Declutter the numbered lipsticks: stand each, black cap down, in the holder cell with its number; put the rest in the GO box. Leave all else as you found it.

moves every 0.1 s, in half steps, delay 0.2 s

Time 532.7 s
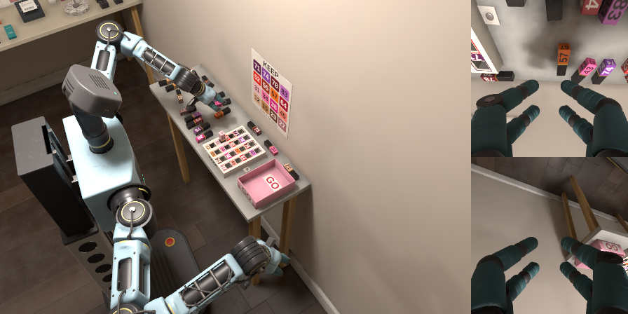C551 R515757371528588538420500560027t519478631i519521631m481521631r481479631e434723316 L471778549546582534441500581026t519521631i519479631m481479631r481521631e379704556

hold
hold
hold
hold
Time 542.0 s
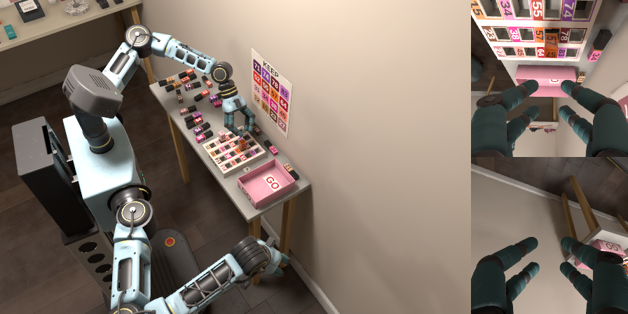C551 R516757371528588538420500560027t519478631i519521631m481521631r481479631e433724316 L496766499531581450584501553026t519521631i519479632m481479631r481521631e408701547

L473498581515474513500
L461494612522464518500
L444490639527452521500
L427484664529440525500
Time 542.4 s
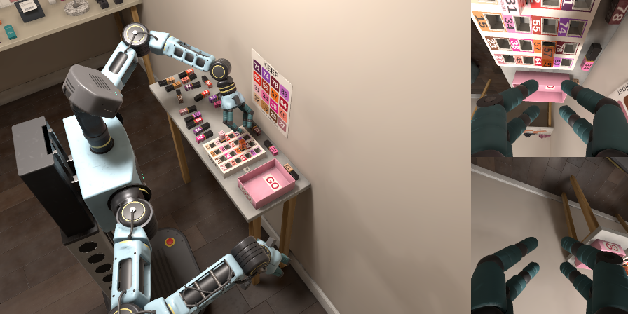C551 R516757371528588538420500560027t519478631i519521631m481521631r481479631e433724316 L494766506530584456580502559026t519521631i519479632m481479631r481521631e405699548

L406478683530426526500
L385474695529414528500
L363474699529402525500e392470500
L341476692526392523500
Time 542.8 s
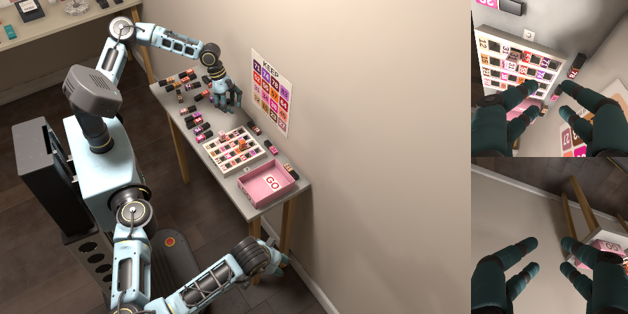C551 R516757371528588538420500560027t519478631i519521631m481521631r481479631e433724316 L486765528530592476562501579026t519521631i519479632m481479631r481521631e393694550

L325484677522384520500
L316496655517380517500e384516499
L317512628515380513500e391534499
L327528597515380510500e400550501
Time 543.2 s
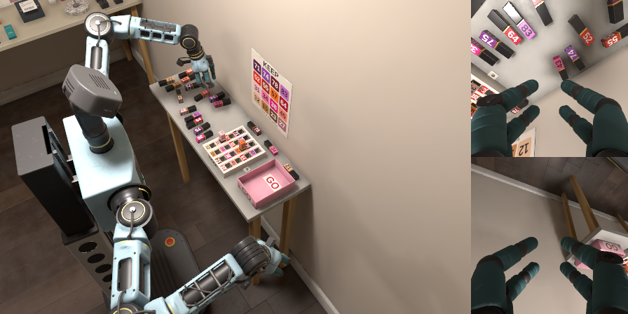C551 R515757371528588538420500560027t519478631i519521631m481521631r481479631e434724316 L462761562522597505510493599026t519521631i519479632m481479631r481521631e373691550

L346544566514384508500e416562502
L372554540514390505500e432574506
L401560519515400503500e452582510
L433560502517410500500e469584513
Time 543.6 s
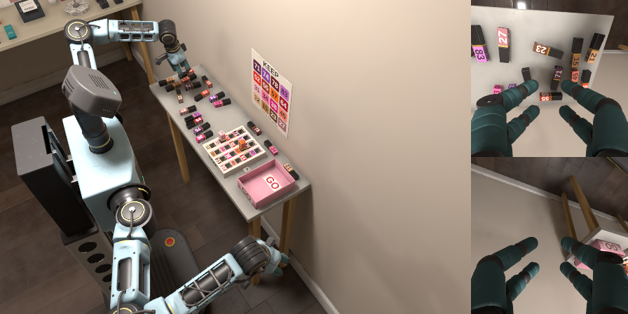C551 R515757371528588538420500560027t519478631i519521631m481521631r481479631e434724316 L429764585504597524438484577026t519521631i519479632m481479631r481521631e354699550

L462554491521418498500e490590518
L490544483525428493500e502584518
L509532480529438491500e518574520
L523520477531446487500e525558520
